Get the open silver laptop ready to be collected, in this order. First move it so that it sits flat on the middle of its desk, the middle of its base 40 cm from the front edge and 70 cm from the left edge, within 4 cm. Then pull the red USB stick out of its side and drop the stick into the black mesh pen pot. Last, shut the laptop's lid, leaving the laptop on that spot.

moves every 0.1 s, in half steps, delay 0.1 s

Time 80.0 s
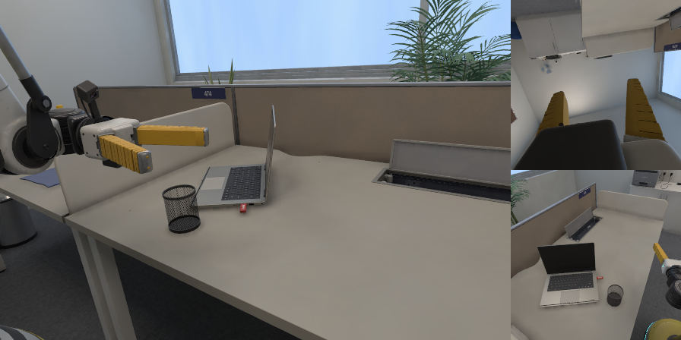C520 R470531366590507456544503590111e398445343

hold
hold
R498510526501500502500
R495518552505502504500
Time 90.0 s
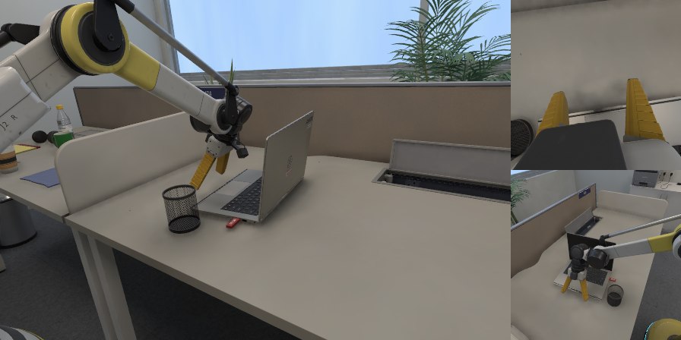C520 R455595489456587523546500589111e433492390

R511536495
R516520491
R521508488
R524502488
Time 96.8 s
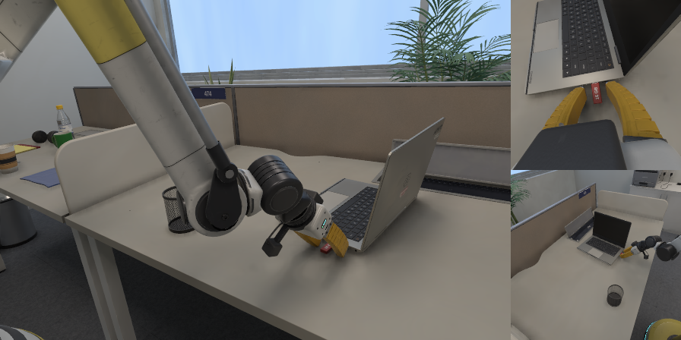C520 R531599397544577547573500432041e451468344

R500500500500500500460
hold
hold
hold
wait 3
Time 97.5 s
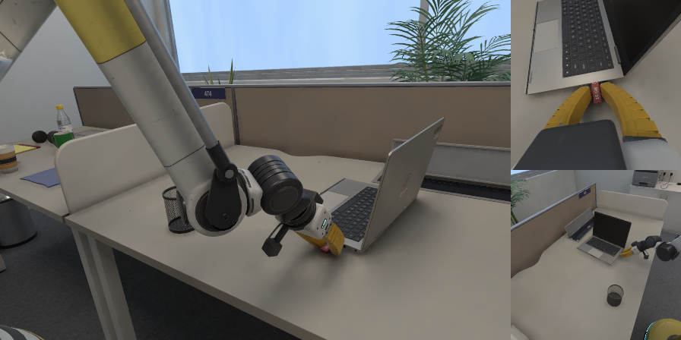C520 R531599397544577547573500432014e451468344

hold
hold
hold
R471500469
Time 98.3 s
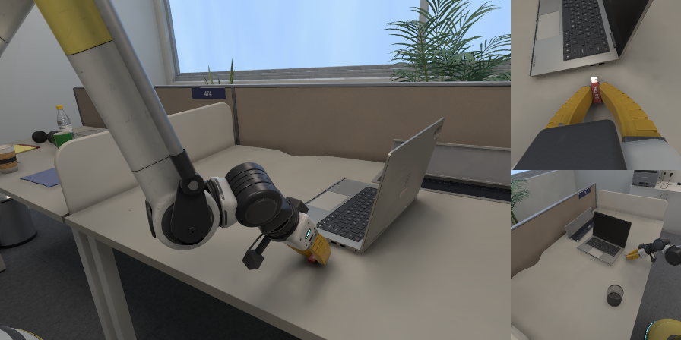C520 R523598389544576547573500432013e450466341

hold
hold
hold
R488480504
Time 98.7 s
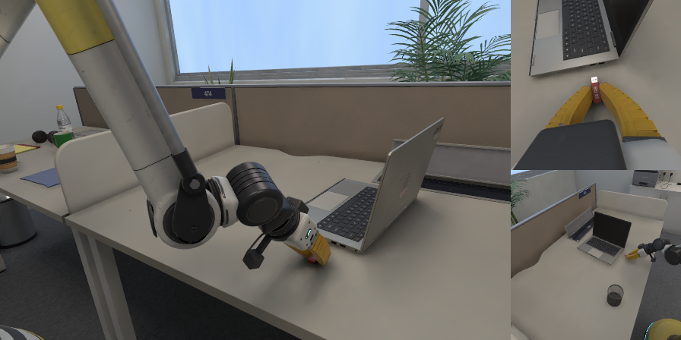C520 R523598389544577547573500432013e449465341

R471458511500498500500
R447448525500494500500
R432450535502492499500
R425456543502490499500
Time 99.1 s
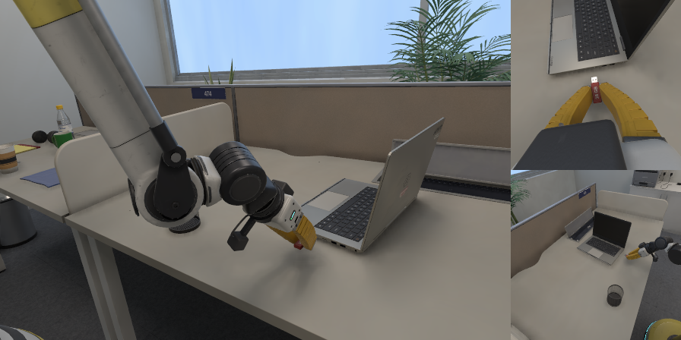C520 R513588394542577548576500435013e437457340

R420460546502490499500
R417462549500488500500
R417466549501488502500
R417468549503490500500
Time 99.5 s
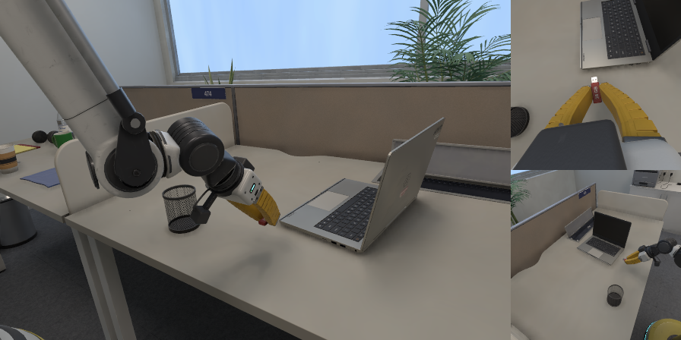C520 R495580404538577551580499440013e423450339

R415470550503490500500
R415472550501488502500
R413474551501488502500
R415476550502490499500
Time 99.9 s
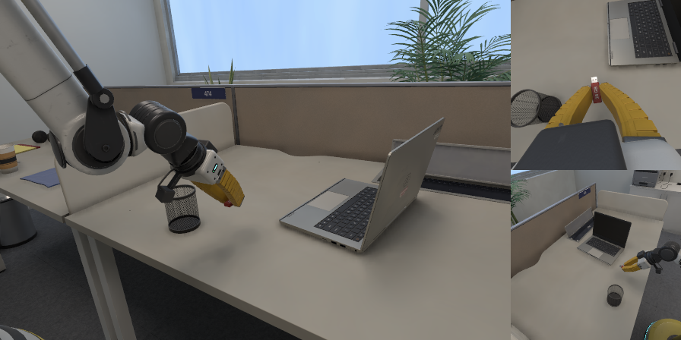C520 R476574415535577554584499446013e410445337

R415478550503490500500
R416482551501488502500
R413486554501488502500
R418494550501490502500
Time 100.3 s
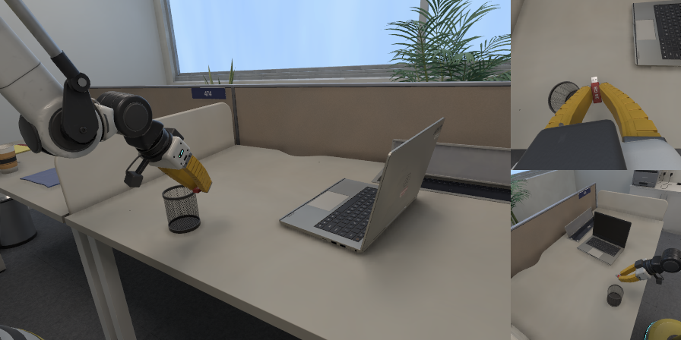C520 R458570426531577556588499453013e402443335

R428504543501490502500
R450516530501492502500
R473524517
R490518507
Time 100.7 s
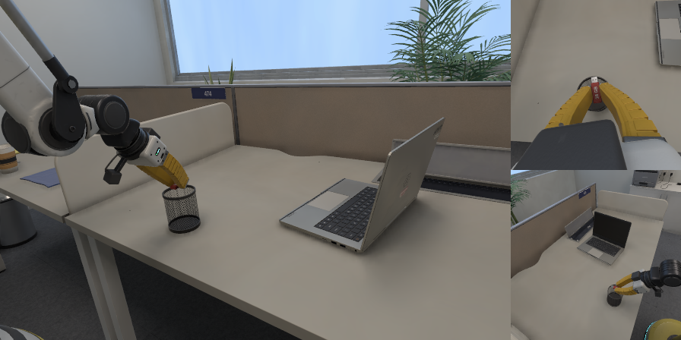C520 R446572433528576558590499457013e401444340

hold
hold
R500500500
R500500500500500500524
hold
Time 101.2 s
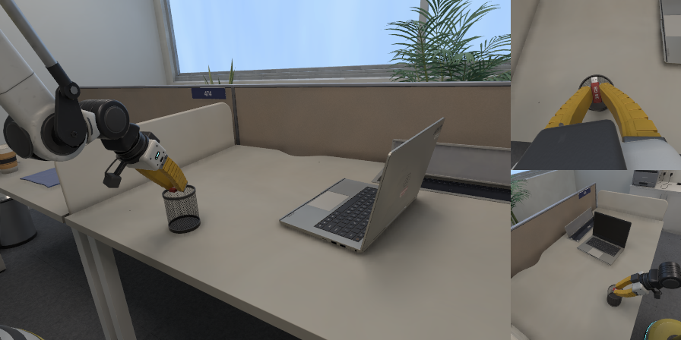C520 R446573433528577558590500457013e402445341

hold
hold
hold
hold
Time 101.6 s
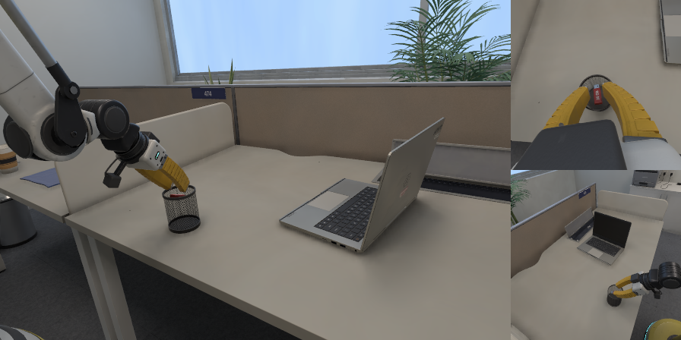C520 R446573433528577558590500457034e402445341

hold
hold
hold
hold
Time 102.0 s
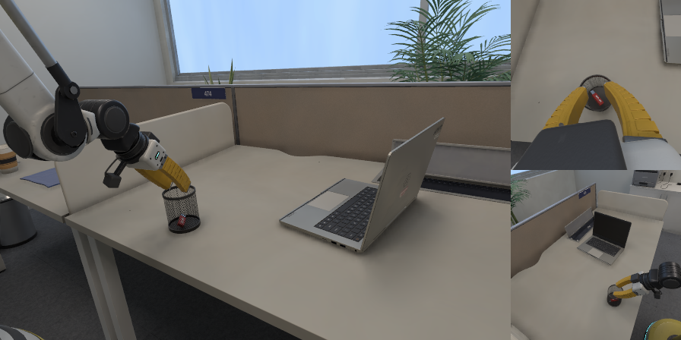C520 R446573433528577558590500457034e402445341

hold
hold
R512474496
R529450492
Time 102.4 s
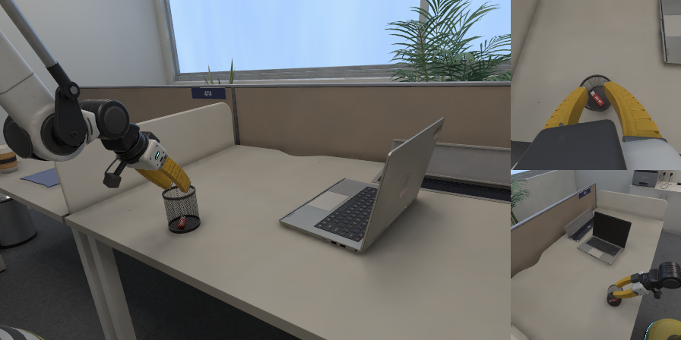C520 R447571433528577558590500457034e401444338

R555438481500502500500
R577438478502504499500
R592442475502504499500
R595448472502506499500
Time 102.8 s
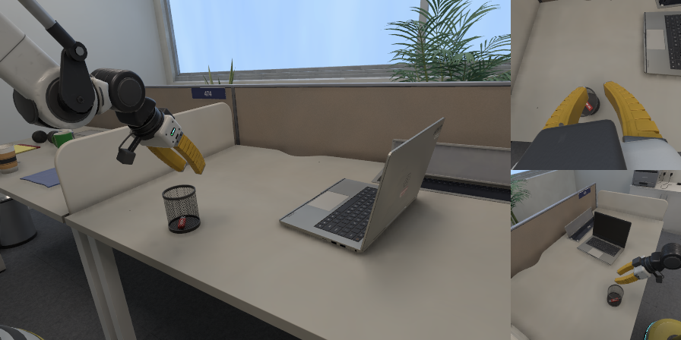C520 R462558428528577557590500456034e397442326

R600456472
R601460470500506497500
R603464469500506497500
R604466471500506497500
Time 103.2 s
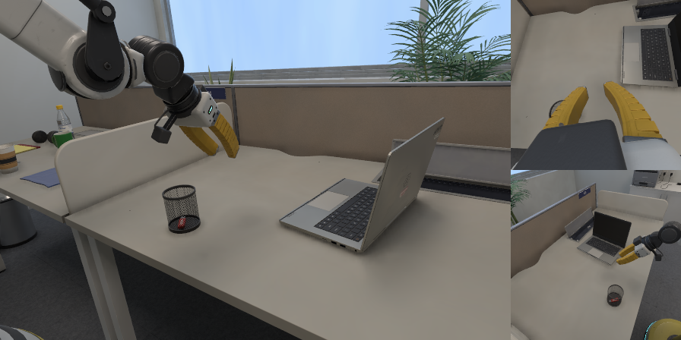C520 R483549422530577556588501453034e398442324

R606468470500506497500
R606472470
R606474470499506498500
R606476470
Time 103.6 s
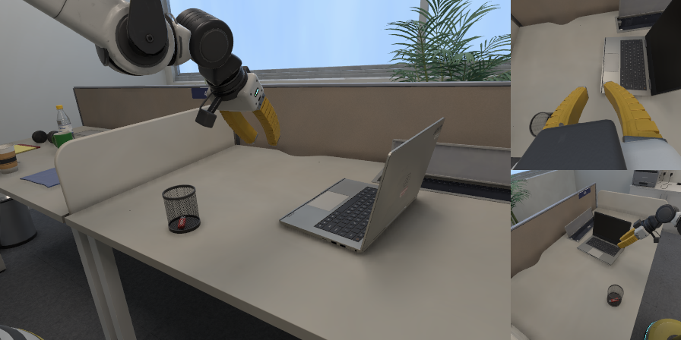C520 R506542415532577555587500450034e405443327

R604478471502506499500
R606480470502506499500
R604484471499506498500
R605486473499506498500
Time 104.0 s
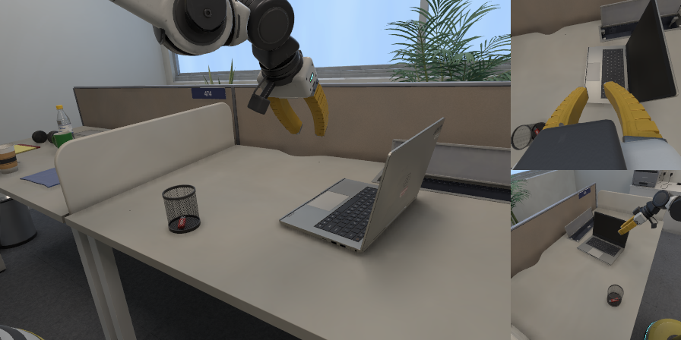C520 R529538409533577554585501447034e417446330

R609488470
R607490471500504497500
R607492471500506497500
R608496473500506497500
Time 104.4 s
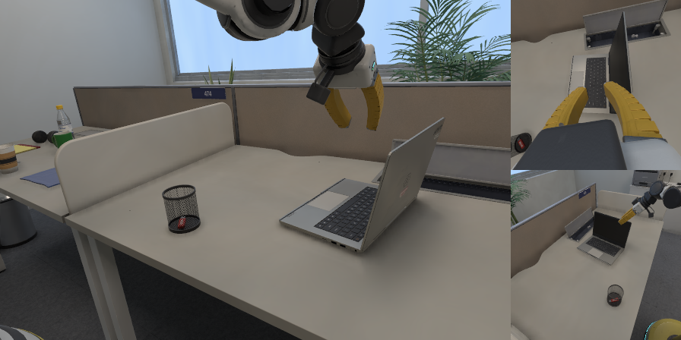C520 R553535403535577553583500445034e432452333

R609500475502506499500
R610504476502506499500
R607512479499506498500
R607520481
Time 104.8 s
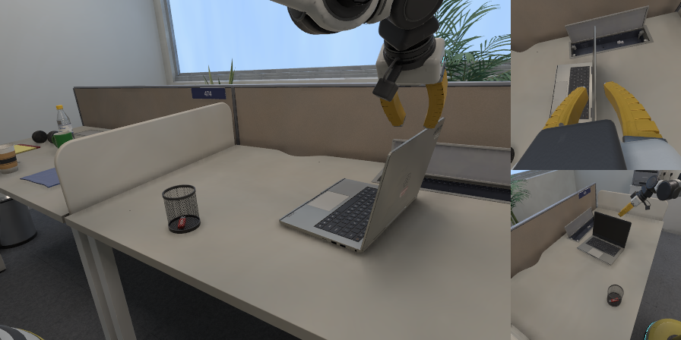C520 R576536397536577552582501442034e449463334

R601534490500504497500
R591552497500506497500
R554566514500506497500
R518568526
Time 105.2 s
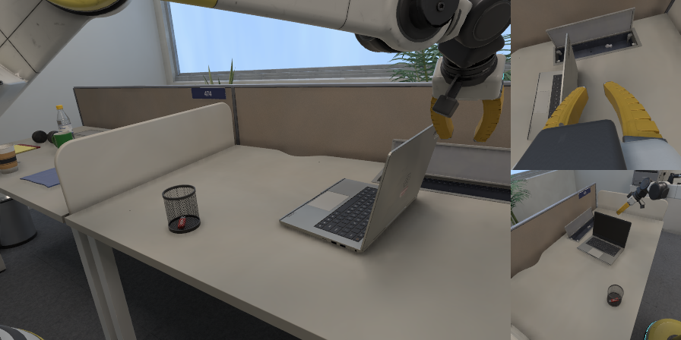C520 R594547397538577551580500440034e463478336

R497552527
R488530518500502500500
R491512509
R497504502
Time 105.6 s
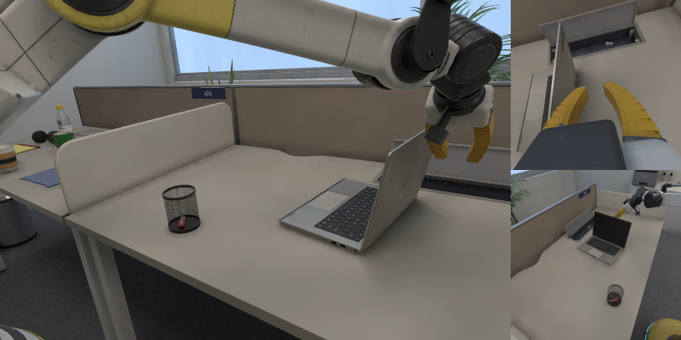C520 R593554401539577551579500439034e464480338

hold
hold
R486496512
R476496524
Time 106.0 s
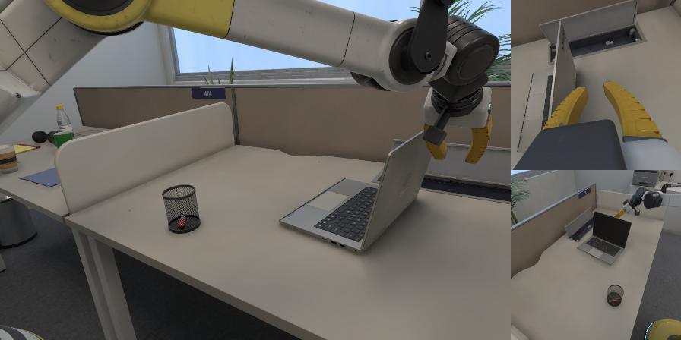C520 R592554401539577551579500439034e463479339

R472494527
R476496524
R474498523
R469498529
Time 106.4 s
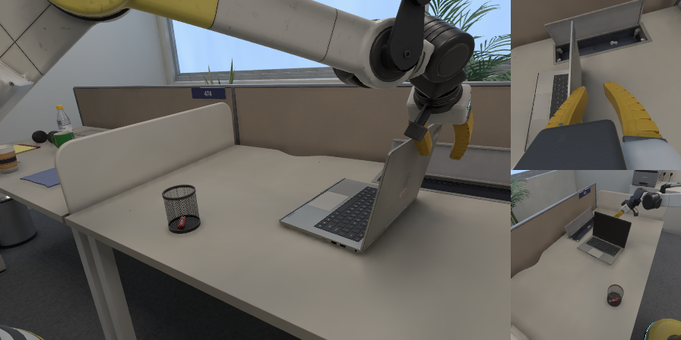C520 R587553406539577551579500439035e460476340

R457502540
R448506551
R441514559
R438522561
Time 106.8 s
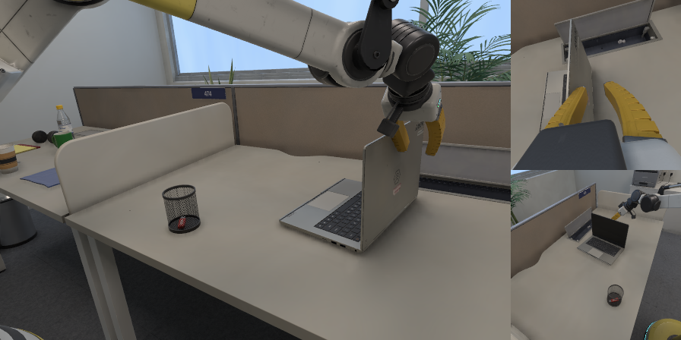C520 R577554416539577551579501439034e455471344

R439532560
R439542560
R444552556
R448558551
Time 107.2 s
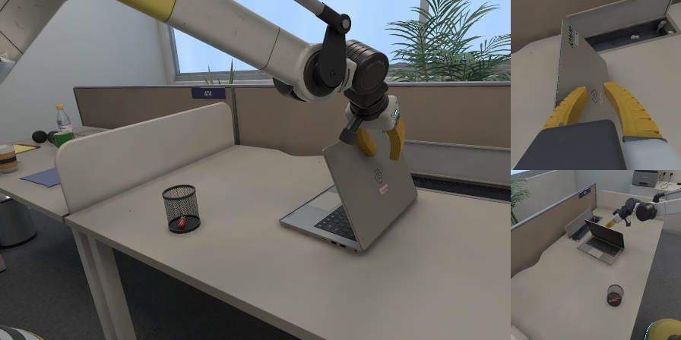C520 R564561427539576551579500439033e450469348

R453568545
R458574541
R462576539
R464576535
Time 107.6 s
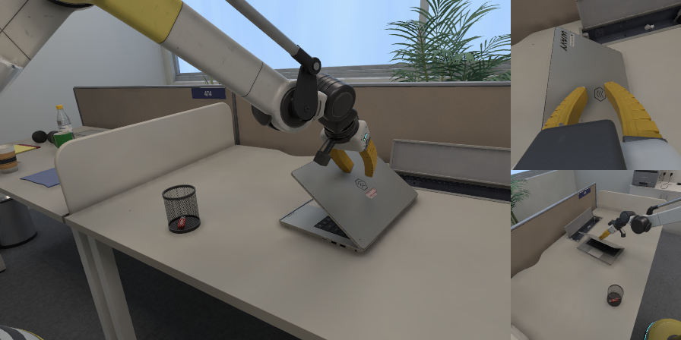C520 R555575436539576551579500439034e450472354

R469576532
R474572526
R484560519
R491546511
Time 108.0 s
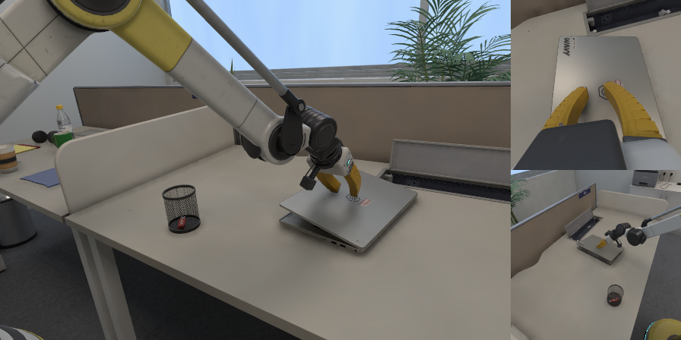C520 R550590441540576551579500439033e453479360

R495536506
R496530505
R498518504
hold
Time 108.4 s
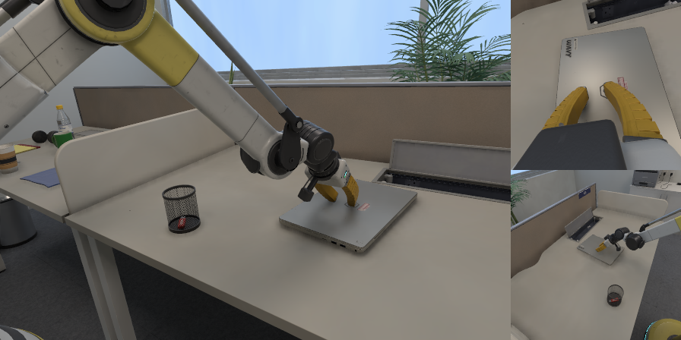C520 R549594442540576551579500439033e455482361

hold
R492482499498500501540
R485452493498500501540
R475424481500500500540
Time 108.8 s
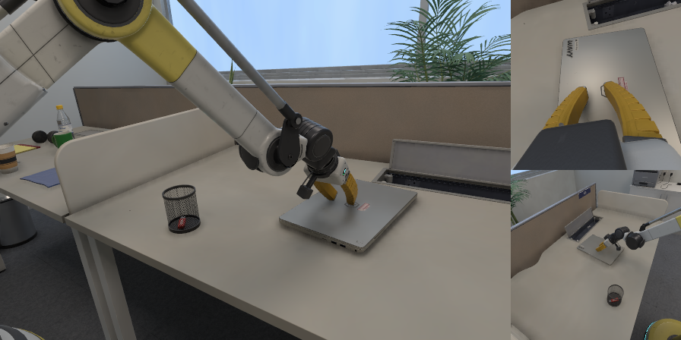C520 R548589441540577550579500439034e452478360

R464416469500500500540
R450422460500500500540
R440428452502498499540
R440438452502498499540
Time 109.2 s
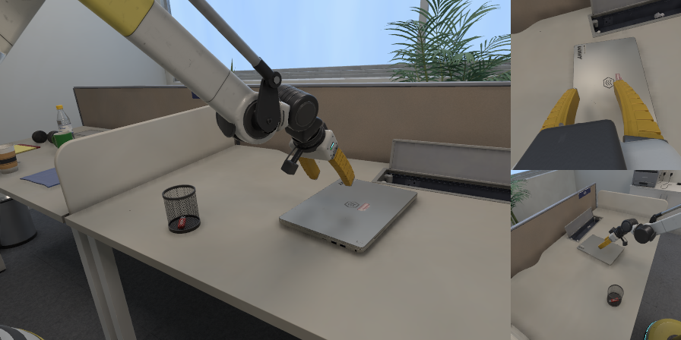C520 R537572432540577551579499439074e440462351

R445448456501500502537
R460462467
R476478480
R491492491
